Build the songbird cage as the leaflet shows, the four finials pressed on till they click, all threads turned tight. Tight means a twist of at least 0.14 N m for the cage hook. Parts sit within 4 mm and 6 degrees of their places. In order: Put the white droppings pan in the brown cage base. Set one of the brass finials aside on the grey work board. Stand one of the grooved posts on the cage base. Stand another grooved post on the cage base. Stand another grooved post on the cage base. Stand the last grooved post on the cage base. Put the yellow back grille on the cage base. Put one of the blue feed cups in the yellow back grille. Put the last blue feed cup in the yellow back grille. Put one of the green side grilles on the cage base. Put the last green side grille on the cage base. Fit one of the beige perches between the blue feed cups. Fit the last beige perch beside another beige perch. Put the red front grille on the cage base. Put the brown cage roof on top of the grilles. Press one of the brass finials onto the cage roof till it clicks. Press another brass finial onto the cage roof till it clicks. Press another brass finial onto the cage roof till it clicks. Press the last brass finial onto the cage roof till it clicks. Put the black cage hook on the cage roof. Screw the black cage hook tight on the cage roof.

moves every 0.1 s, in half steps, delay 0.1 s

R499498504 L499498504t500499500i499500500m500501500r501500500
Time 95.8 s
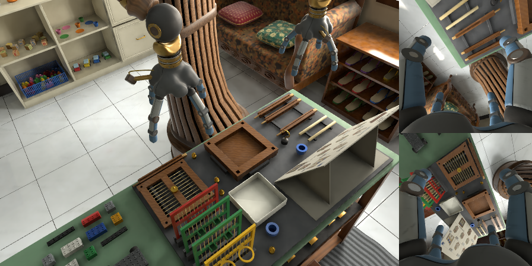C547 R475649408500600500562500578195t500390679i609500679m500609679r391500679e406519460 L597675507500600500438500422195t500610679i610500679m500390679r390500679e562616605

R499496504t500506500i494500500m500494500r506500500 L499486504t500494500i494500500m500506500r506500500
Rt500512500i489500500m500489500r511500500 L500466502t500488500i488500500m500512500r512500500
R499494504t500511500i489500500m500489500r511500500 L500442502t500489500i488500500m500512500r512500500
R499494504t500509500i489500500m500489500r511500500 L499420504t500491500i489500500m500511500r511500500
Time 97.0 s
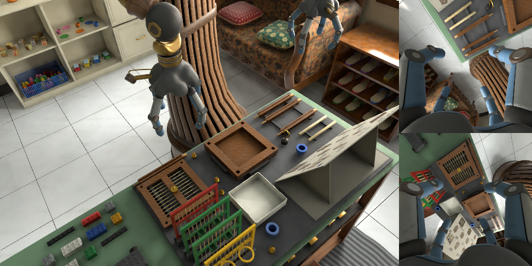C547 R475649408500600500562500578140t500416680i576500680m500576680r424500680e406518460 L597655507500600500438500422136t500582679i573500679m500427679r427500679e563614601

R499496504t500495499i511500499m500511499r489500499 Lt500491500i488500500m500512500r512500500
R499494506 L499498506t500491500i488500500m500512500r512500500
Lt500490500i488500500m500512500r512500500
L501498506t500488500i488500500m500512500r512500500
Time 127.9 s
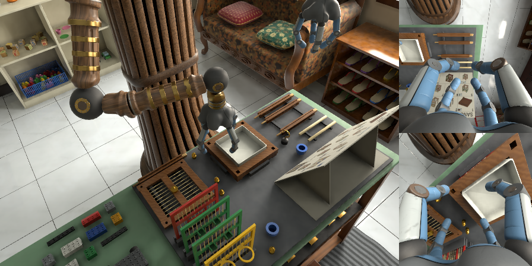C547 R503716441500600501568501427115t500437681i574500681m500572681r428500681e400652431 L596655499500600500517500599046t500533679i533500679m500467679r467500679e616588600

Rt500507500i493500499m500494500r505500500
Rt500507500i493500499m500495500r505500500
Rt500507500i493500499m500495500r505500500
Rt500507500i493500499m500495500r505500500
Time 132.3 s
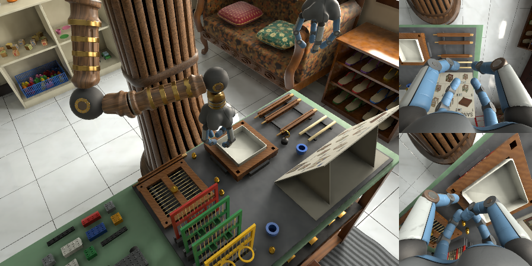C547 R503716441500600501568501427050t500465679i498500647m500534679r482500671e400652431 L596655499500600500517500599046t500533679i533500679m500467679r467500679e616588600

Ri496500495r506500496
Rt500503501i496500495m500497500r506500496
Ri496500495r506500496
Rt500504501i497500495r505500496
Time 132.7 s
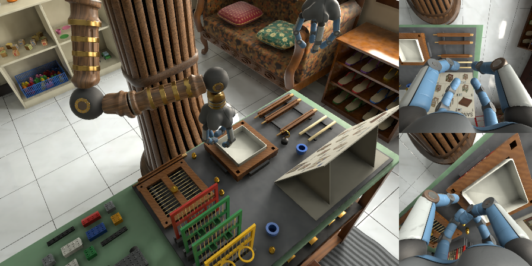C547 R503716441500600501568501427049t500466679i494500641m500534679r489500667e400652431 L596655499500600500517500599046t500533679i533500679m500467679r467500679e616588600

Rt500505499i497500495m500497500r505500496
Ri497500495m500497500r505500496
Ri497500495r505500496
Ri497500495m500497500r505500496
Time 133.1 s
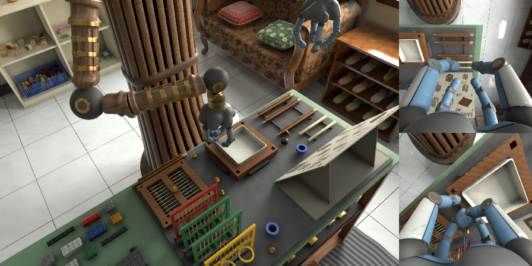C547 R503716441500600501568501427039t500471679i490500635m500530679r495500662e400652431 L596655499500600500517500599046t500533679i533500679m500467679r467500679e616588600

Rt500501500i497500495m500497500r505500495
Ri497500496m500497500r505500495
Ri497500497m500497500r505500496
Ri497500497r504500496
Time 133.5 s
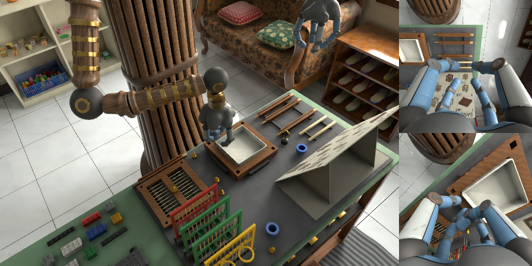C547 R503716441500600501568501427035t500473679i487500630m500527679r501500656e400652431 L596655499500600500517500599046t500533679i533500679m500467679r467500679e616588600

Ri497500497r504500496
Ri497500497r504500496
R494498499i492500489r512500490
R488496500498504502500i492500489r512500490
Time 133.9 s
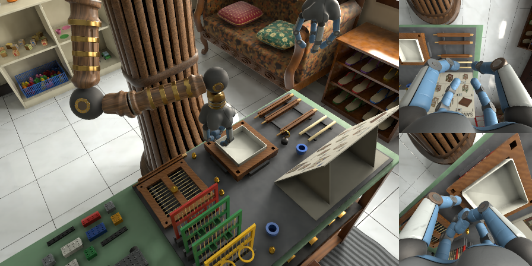C547 R503716441500600501568501427033t500473679i483500626m500525679r502500655e400652431 L596655499500600500517500599046t500533679i533500679m500467679r467500679e616588600

R478492499498508502500i493500490r512500490
R464488499497514504500r511500489
R447482497497520505500r511500489
R433478496496526507500
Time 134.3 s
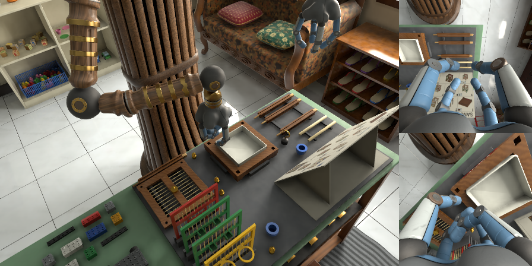C547 R499714441498600499564501423033t500473679i474500613m500525679r514500647e396652431 L596655499500600500517500599046t500533679i533500679m500467679r467500679e616588600

R431478496494526507500t500501499
R441482498494522507500t500503498e465488499
R453486498496518507500e477482483
R469490500499512504500e488482479
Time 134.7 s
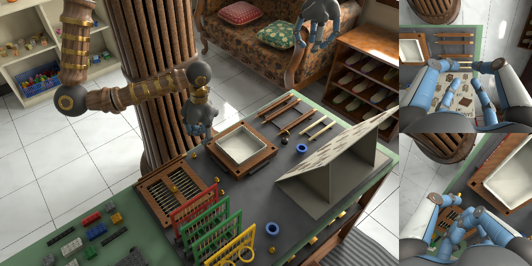C547 R485710440493600496548500412032t500474678i474500612m500525679r516500645e386650433 L596655499500600500517500599046t500533679i533500679m500467679r467500679e616588601

R484494499500506502500e495488483
R492498500500502502500e502494492
Re505500497
hold
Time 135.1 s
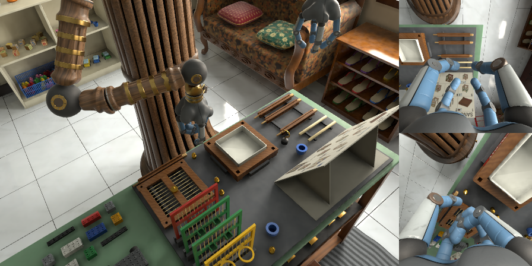C547 R481708440491600496543500410030t500476677i474500612m500525679r516500645e384647429 L596655499500600500517500599046t500533679i533500679m500467679r467500679e616588600

hold
R498506500t500502499
R496518499
R494534499
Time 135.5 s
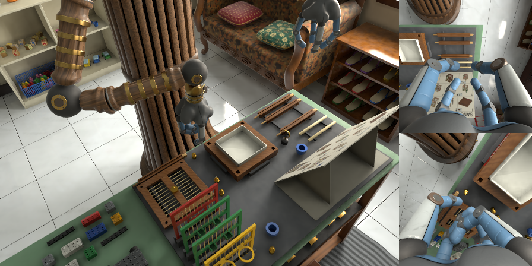C547 R481709440491599496543500410029t500476677i474500612m500525679r516500645e384647429 L596655499500600500517500599046t500533679i533500679m500467679r467500679e616588601

R493550496
R493562496
R490566498
R490560498
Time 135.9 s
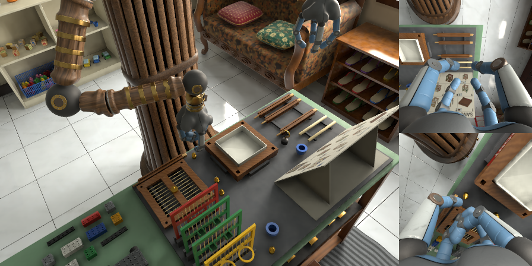C547 R480720439490599496543500410028t500477676i474500612m500525679r516500645e383647430 L596655499500600500517500599046t500533679i533500679m500467679r467500679e616588601

R492550498
R494536499
R496524499
R496512499
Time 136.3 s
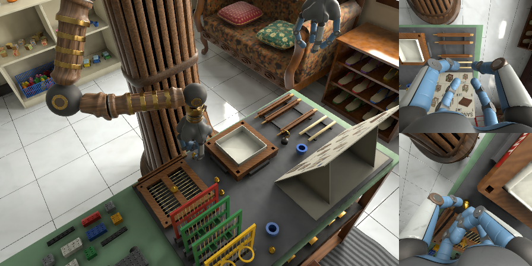C547 R479731438490599496543500410028t500477676i474500612m500525679r516500645e382648431 L596655499500600500517500599046t500533679i533500679m500467679r467500679e616588601

R498504502
hold
R498500500
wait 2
Rt500510501m500493500
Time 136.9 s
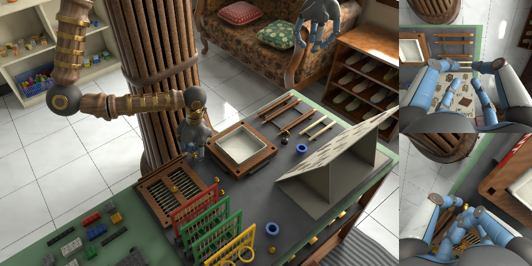C547 R479733438491599496543500410028t500477676i474500612m500525679r516500645e382648432 L596655499500600500517500599046t500533679i533500679m500467679r467500679e616588601

hold
Rt500510499m500492498
Rt500504499m500490496
Rt500508495m499489495
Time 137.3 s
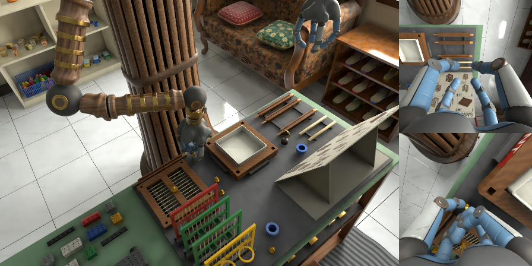C547 R479733438491599496543500410013t500487677i474500612m500520679r516500645e382648432 L596655499500600500517500599046t500533679i533500679m500467679r467500679e616588601

Rt500510494
hold
Rt500507496
Rt500502498
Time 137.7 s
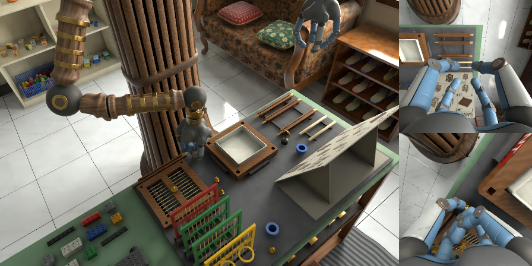C547 R479733438491599496543500410010t500489676i474500612m500519679r516500645e382648432 L596655499500600500517500599046t500533679i533500679m500467679r467500679e616588601

Rt500498499
hold
hold
R498496502t500508495
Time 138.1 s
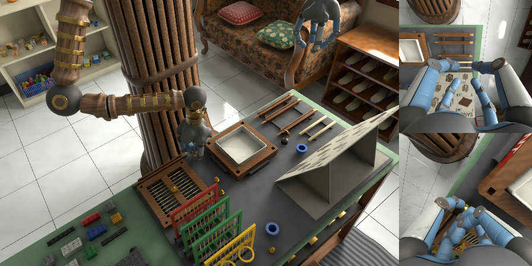C547 R479733438491599496543500410012t500485676i474500612m500516678r516500645e382648432 L596655499500600500517500599046t500533679i533500679m500467679r467500679e616588601

R498492500t500511494
R501486494t500513493
R507480487t500513492
R516474473500502500500t500512493
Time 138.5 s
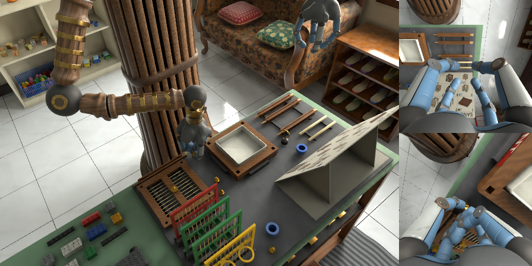C547 R479732438491599496543500410010t500488675i474500612m499518679r516500645e382647431 L596655499500600500517500599046t500533679i533500679m500467679r467500679e616588601

R525472458t500509494
R537474442500502500500
R545476430500504500500
R550480425500504500500
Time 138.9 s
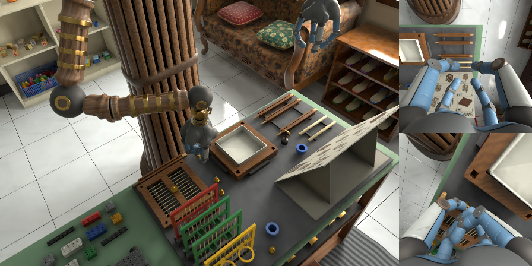C547 R485726428491599496542500409010t500490673i474500612m499520680r516500645e388648429 L596655499500600500517500599046t500533679i533500679m500467679r467500679e616588600

R551482423498504500500
R553486423498504498500
R555492422498504498500e560484466
R557498424498504500500e565478461
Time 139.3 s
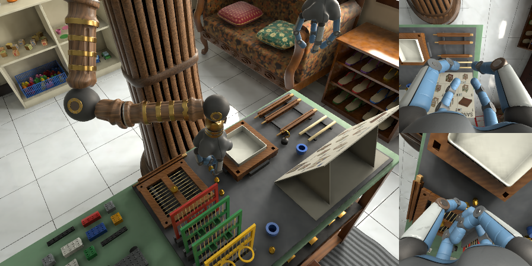C547 R497722411490599497538501408010t500491673i474500612m499520680r516500645e400648424 L596655499500600500517500599046t500533679i533500679m500467679r467500679e616588600

R560502427496504499500e571478464
R566506430496504497500e573476464
R567508432
R560512439
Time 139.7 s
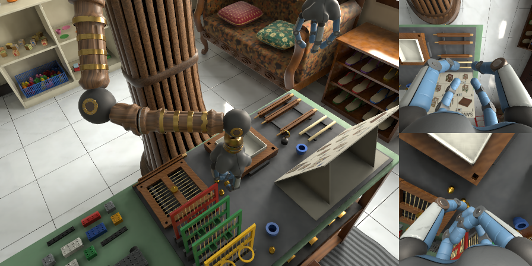C547 R511723395489599497535501406010t500491673i474500612m499520680r516500645e416643416 L596655499500600500517500599046t500533679i533500679m500467679r467500679e616588601

R551516449498502498500
R536516463
R524514474
R511510488
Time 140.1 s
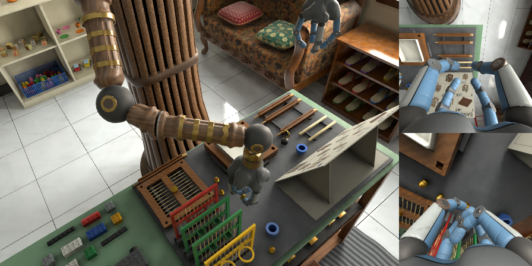C547 R523726384489599498534502406010t500490673i474500612m499520680r516500645e430638412 L596655499500600500517500599046t500533679i533500679m500467679r467500679e616588601

R501506496
hold
R496500499498500498500
hold
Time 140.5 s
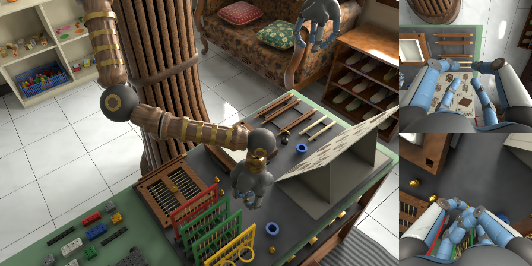C547 R524728382490599497534501406010t500491673i474500612m499520680r516500645e432638412 L596655499500600500517500599046t500533679i533500679m500467679r467500679e616588601

hold
R500500502496500499500e505494495
R499502504490500500500
R497506505482500500500
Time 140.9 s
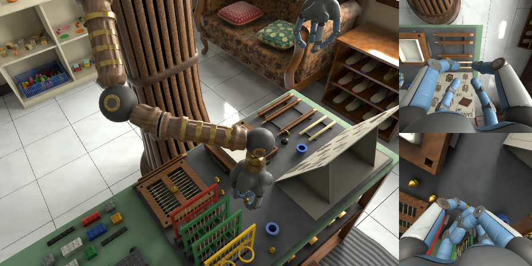C547 R525728382491599496534499406010t500491673i474500612m499520680r516500645e432638412 L596655499500600500517500599046t500533679i533500679m500467679r467500679e616588601

R496510509478502499500
R496514509480500498500
R497516505484500499500
R498516502
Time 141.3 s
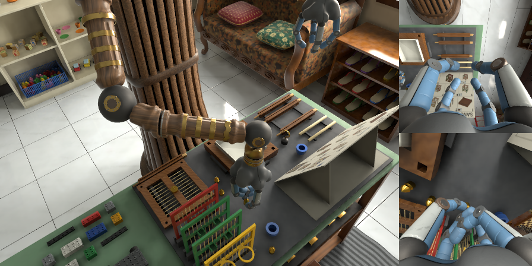C547 R524731383491598482534486407009t500491673i474500612m499520680r516500645e430640414 L596655499500600500517500599046t500533679i533500679m500467679r467500679e616588601

R498516502496500499500
R498510502
R498504502
R498500502
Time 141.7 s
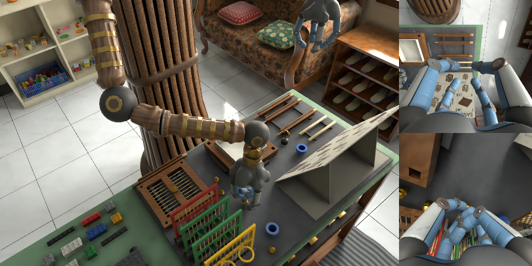C547 R524734383491597477534481408010t500491673i474500612m499520680r516500645e430642415 L596655499500600500517500599046t500533679i533500679m500467679r467500679e616588601

R498500502
hold
hold
Rt500489503m500505500
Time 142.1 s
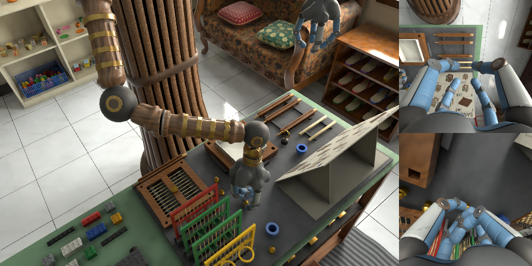C547 R524734383491597477533481408010t500491673i474500612m499520680r516500645e430642416 L596655499500600500517500599046t500533679i533500679m500467679r467500679e616588601

Rm501506500
Rt500489503m502507500
Rt500489502
Rt500491501m500501499
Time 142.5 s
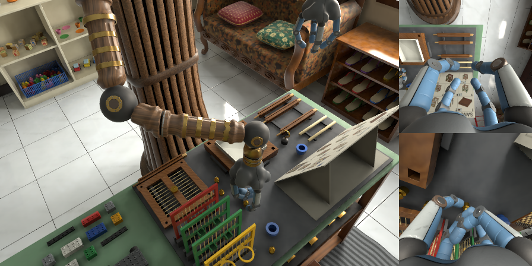C547 R525735383491597477534481408025t500480676i474500612m500525680r516500645e430642416 L596655499500600500517500599046t500533679i533500679m500467679r467500679e616588601

Rt500496499m500499499
Rt500495500
Rt500497499m500499500
Rt500503497
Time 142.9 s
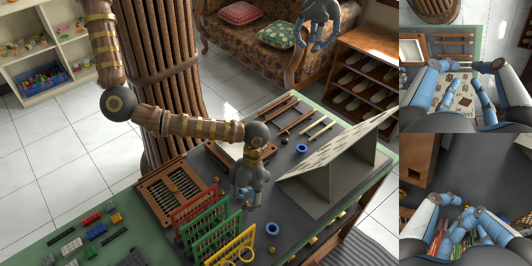C547 R524734383491597477533481408033t500473676i474500612m500526679r516500645e430642416 L596655499500600500517500599046t500533679i533500679m500467679r467500679e616588601

Rt500506496
Rt500508496
Rt500507496
hold
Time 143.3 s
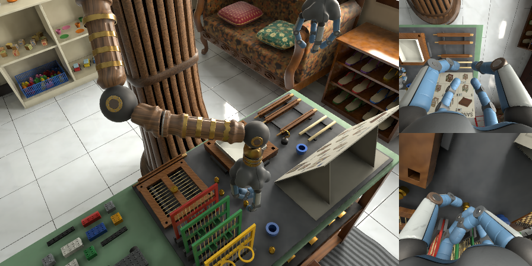C547 R524735383491597477534481408028t500477672i474500612m500525679r516500645e430642416 L596655499500600500517500599046t500533679i533500679m500467679r467500679e616588601

R498496502 L496504497
R498490502t500501500 L493514492
R495480503t500500501 L491528486
R493468505 L488542477
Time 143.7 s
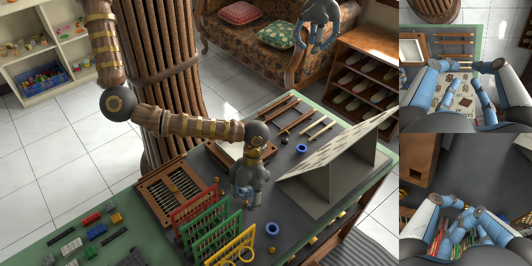C547 R525734383491597477534481408024t500482669i474500612m500525679r516500645e430642416 L596656498500600500517500599046t500533679i533500679m500467679r467500679e616589600

R486452507502498500500t500499501e485488485 L484556470
R476436507t500499502e472486480 L481568463
R462424504504498499500e459488483 L481574461
R452416504506498499500t500499502e450488484 L482576459
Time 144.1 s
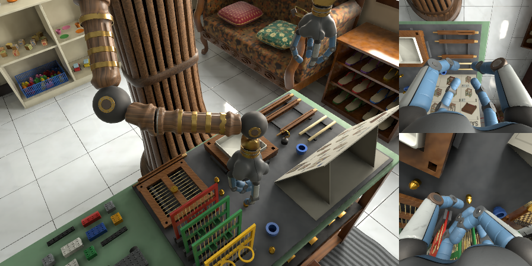C547 R522723385492597477534482408025t500481671i474500612m500525679r516500645e425640413 L593669491500600501517500599046t500533679i533500679m500467679r467500679e616596592

R446410505506496501500t500498502e448484483 L482574459
R442410504506496501500t500498502e450482484 L481574461
R440408502506496501500t500497503e450480484 L481574461
R440410502506496501500e452480486 L481572461
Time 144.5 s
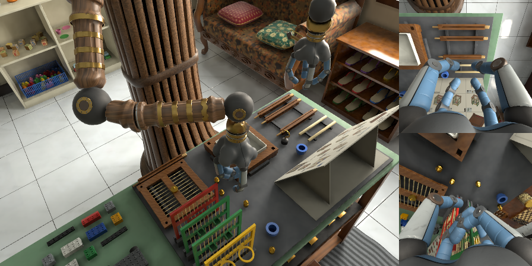C547 R511704386494598481537484408027t500479674i474500612m500525679r516500645e412638410 L590686482500600501517499599046t500533679i533500679m500467679r467500679e615606582

R436416503508496500500t500498502e446462474 L486560469
R430422502510496500500e433428451 L489546475
R420432502510494500500t500499501e418402440 L489530483
R413440504513492499500e411412459 L494516491
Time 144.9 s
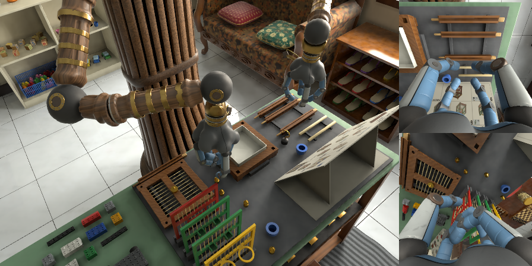C547 R498686386495599485540488409029t500476677i474500612m500525679r516500645e397629404 L587700475499600501517499599046t500533679i533500679m500467679r467500679e612614574

R407446507515490499500e407444493 L496506497
R402450508515490499500e408460511 L496500501498500500500
R402450510513492499500e405438507
R405450515511494498500e408436511
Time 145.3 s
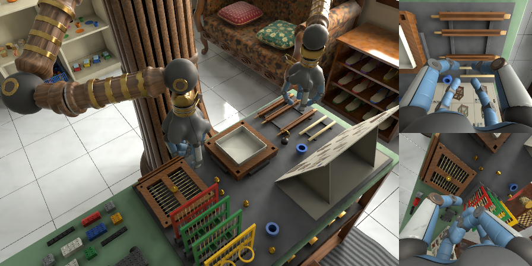C547 R478674388498600493546495411030t500475677i474500612m500525679r516500645e376614402 L586703473500600500517500599046t500533679i533500679m500467679r467500679e612615573

R408450518508496500500e415454525
R414452521506496499500e423468535
R428456522e438472532
R443464519504498501500e451458518
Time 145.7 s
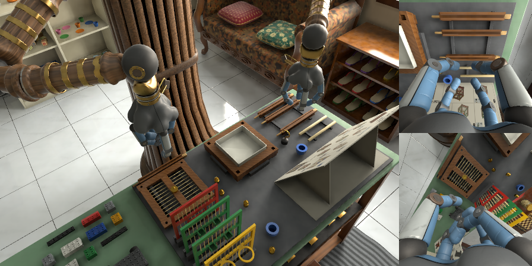C547 R458663391500600498550498413030t500475677i474500612m500525679r516500645e355604408 L586703473500600500517500599046t500533679i533500679m500467679r467500679e612615573

R461476512e467450503
R476486507e480456496
R489492504
R498496502502500500500
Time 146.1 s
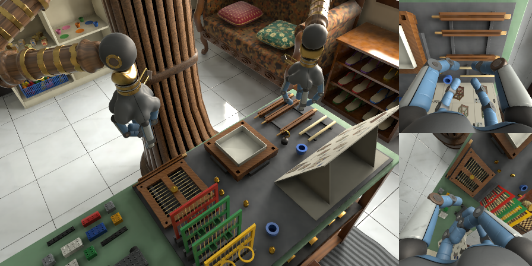C547 R449658394500600499550499414030t500475677i474500612m500525679r516500645e346595411 L586703473500600500517500599046t500533679i533500679m500467679r467500679e612615573

hold
hold
hold
hold
hold
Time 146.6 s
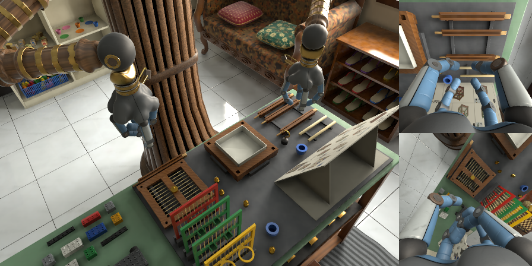C547 R449657394500600500550500414030t500475677i474500612m500525679r516500645e346594411 L586703473500600500517500599046t500533679i533500679m500467679r467500679e612615573

R501498504
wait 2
R500500502
hold
Rt500501501i547500565r462500531
Ri543500562
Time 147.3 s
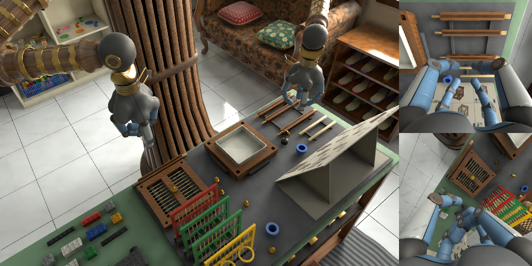C547 R449657394500600500550500414030t500476677i475500621m500525679r510500653e346594411 L586703473500600500517500599046t500533679i533500679m500467679r467500679e612615573

Ri547500557
Ri530500523r489500507
Ri514500508
hold
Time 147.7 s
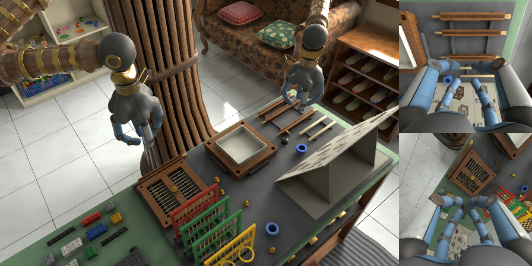C547 R449657394500600500550500414029t500476678i521500677m500525679r477500678e346594411 L586703473500600500517500599046t500533679i533500679m500467679r467500679e612615573

Rt500499501
L500504502
L502512502
L502526502
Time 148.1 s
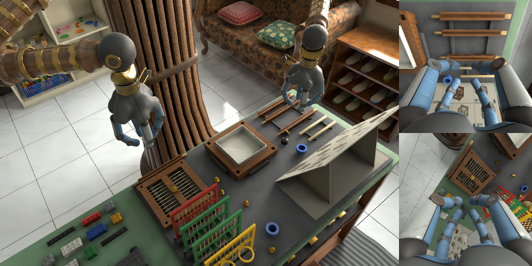C547 R449657394500600500550500414030t500476679i524500679m500525679r475500679e346594411 L586704473500600500517500599046t500533679i533500679m500467679r467500679e612615573

L499544504
L499562504
L501574504
L502576502
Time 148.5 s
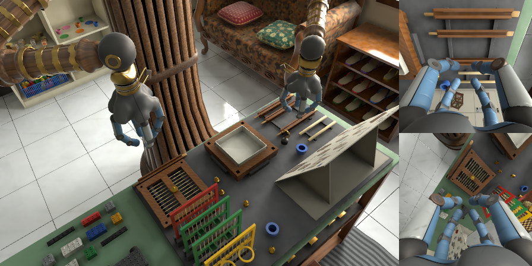C547 R449657394500600500550500414030t500475679i524500679m500525679r475500679e346594411 L586715473500600500517500599046t500533679i533500679m500467679r467500679e609619573

L500568502
L500554502e490516488
L500536502e494508491
L499520504
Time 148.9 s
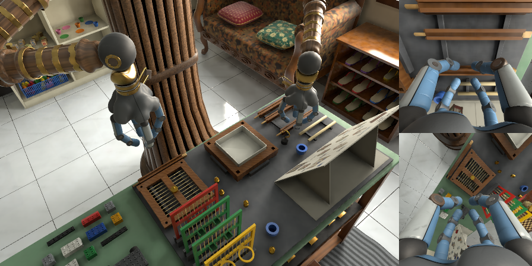C547 R449657394500600500550500414030t500475679i524500679m500525679r475500679e346594411 L587729473500600500517500599046t500533679i533500679m500467679r467500679e606625571

L499510504
hold
hold
hold
Lt500495500i494500500m500505500r505500500
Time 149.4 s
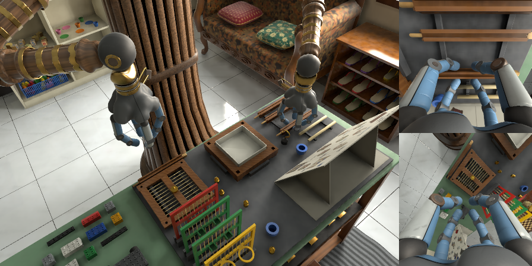C547 R449657394500600500550500414030t500475679i524500679m500525679r475500679e346594411 L586732474500600500517500599046t500533679i533500679m500467679r467500679e605626570

hold
Lt500495500i494500500m500505500
Lt500495500i494500500m500505500r505500500
Lt500495500i494500500m500505500r505500500
